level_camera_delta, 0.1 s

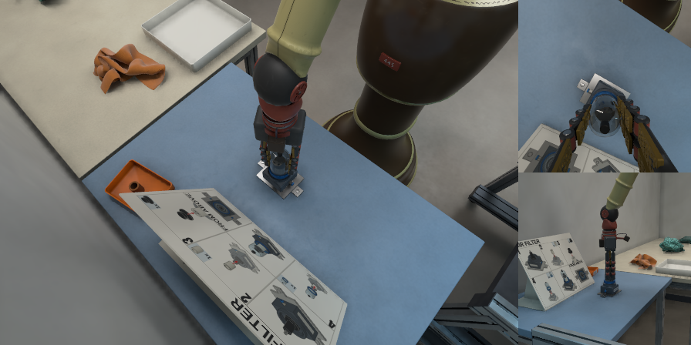R 9 623 319, 0 100 0, 98 0 -20, 46. Base. Camera 717, -6 90 42, 100 6 0

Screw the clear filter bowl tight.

R500501500500557500491 B500500500
